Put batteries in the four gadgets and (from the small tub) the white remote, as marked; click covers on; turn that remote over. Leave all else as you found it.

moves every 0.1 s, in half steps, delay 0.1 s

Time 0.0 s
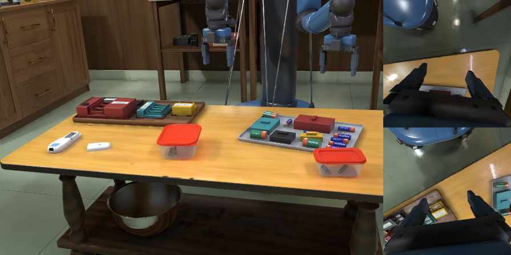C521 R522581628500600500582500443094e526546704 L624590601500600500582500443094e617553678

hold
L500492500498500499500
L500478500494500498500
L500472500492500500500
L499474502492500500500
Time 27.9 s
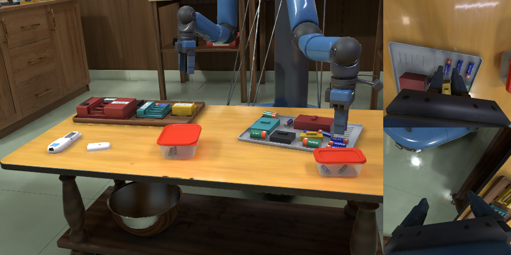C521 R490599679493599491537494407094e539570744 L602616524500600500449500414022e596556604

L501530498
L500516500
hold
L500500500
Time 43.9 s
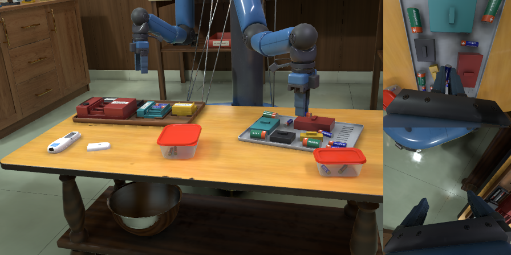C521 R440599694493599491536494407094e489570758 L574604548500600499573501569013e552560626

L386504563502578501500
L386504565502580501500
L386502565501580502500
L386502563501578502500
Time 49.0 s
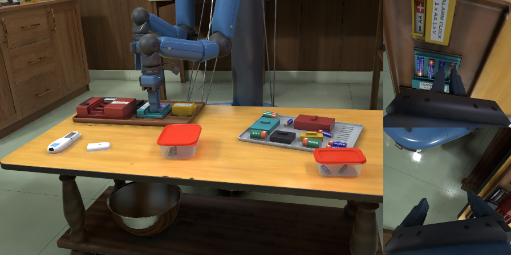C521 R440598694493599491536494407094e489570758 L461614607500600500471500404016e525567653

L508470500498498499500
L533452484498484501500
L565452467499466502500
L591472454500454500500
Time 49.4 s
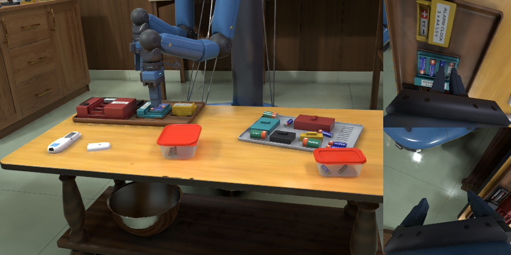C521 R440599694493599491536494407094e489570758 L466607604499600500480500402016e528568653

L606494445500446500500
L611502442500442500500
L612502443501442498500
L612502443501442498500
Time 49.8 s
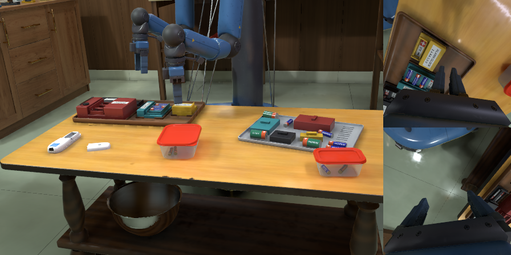C521 R440598694493599491536494407094e489570758 L489605592499600500520500402016e535569655

L613502441499442498500
L613502441499444498500
L613504441499442498500
L611504441500442500500
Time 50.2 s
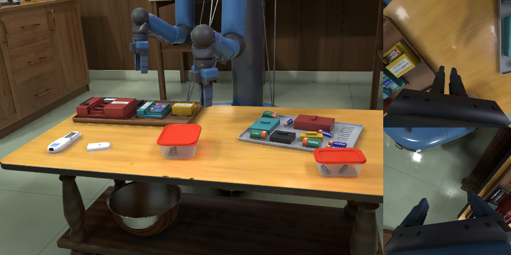C521 R440599694493599491536494407094e489570758 L514606580499600500560500420016e539569652

L611502441500442500500
L613502441499442498500
L613502441499442498500
L613500441501442498500
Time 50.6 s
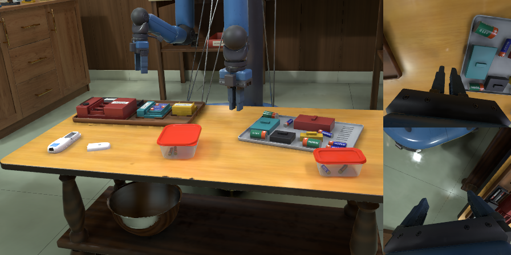C521 R440599694493599491536494407094e489570758 L538607567499600499588500453016e543567643

L611498441501444498500
L611498441499444498500
L613498441499442498500
L613500441500442500500
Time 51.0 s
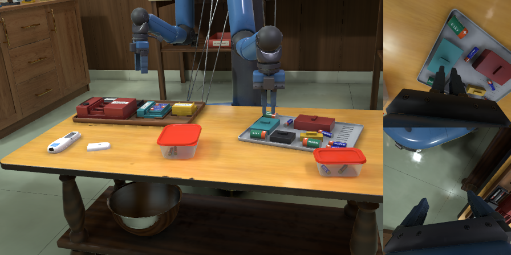C521 R440599694493599491536494407094e489570758 L562607554500600500600500495016e550562630

L611506441500442500500
L611512441499444498500
L606516445499448498500
L584516456498458499500
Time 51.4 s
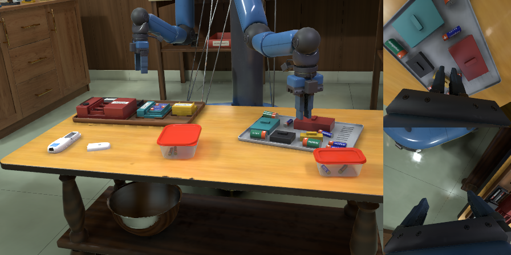C521 R440599694493599491536494407094e489570758 L587609542500600500593500537016e562552615

L558512468498470499500
L530504481499484498500
hold
L500500500500500500500
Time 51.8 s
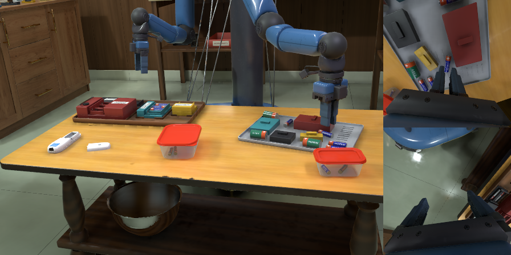C521 R440599694493599491536494407094e489570758 L597611536501600500584500554016e566546610

L500500500500500500500
hold
hold
hold
L483496495500476500508
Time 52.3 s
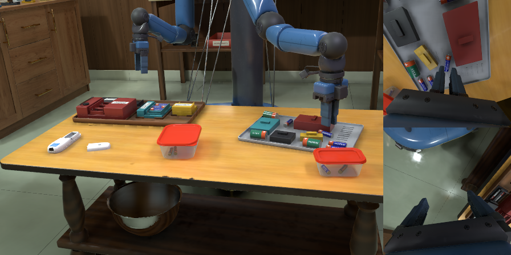C521 R440599694493599491536494407094e489570758 L597611536501600500584500554016e566546610

L468492489500450500500
L453490483500428500500
L445490481499416502500
L452494485499426502500
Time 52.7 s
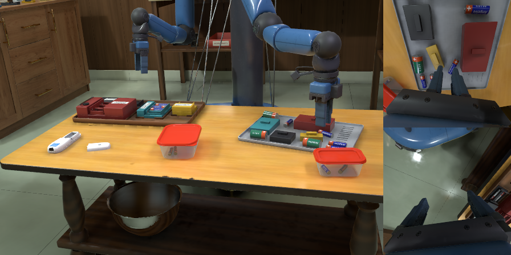C521 R440599694493599491536494407094e489570758 L589609533501600500555500583024e562547609

L466498489500446500500
L481498493500472500500
hold
hold
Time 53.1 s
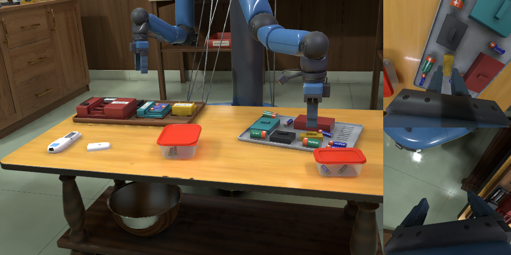C521 R440599694493599491536494407094e489570758 L583609531500600500525500597024e560547608

L500500500500500500500
hold
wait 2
L501516502
L501534502
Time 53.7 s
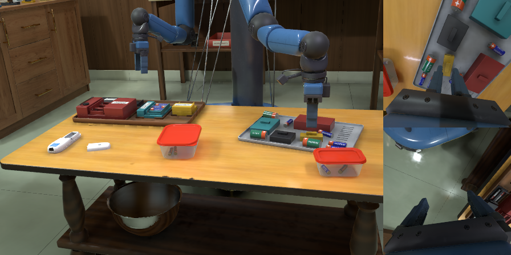C521 R440599694493599491536494407094e489570758 L583610531500600500525500597024e560546608

L501536502
L502526501499500502500
L500514500
L500502500500500500500
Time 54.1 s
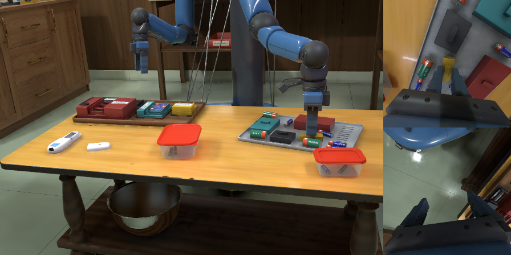C521 R440599694493599491536494407094e489570758 L583616532499600500525500597024e561546607

hold
L500498500500500500476
L500500500
hold
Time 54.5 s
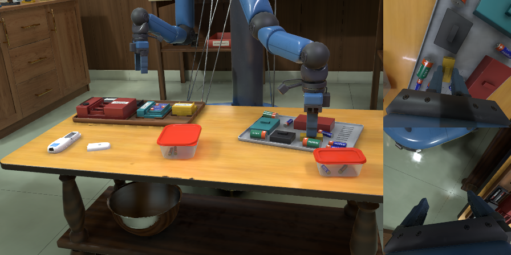C521 R440599694493599491536494407094e489570758 L583616532500600500525500597021e561546607

hold
hold
hold
L500474500
L499448504
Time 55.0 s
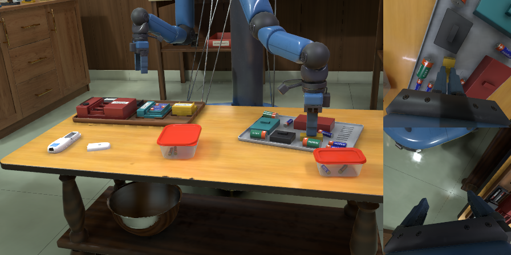C521 R440599694493599491536494407094e489570758 L583616532499600500525500597011e561546608

L490436522
L482444545
L476482560
L475524562
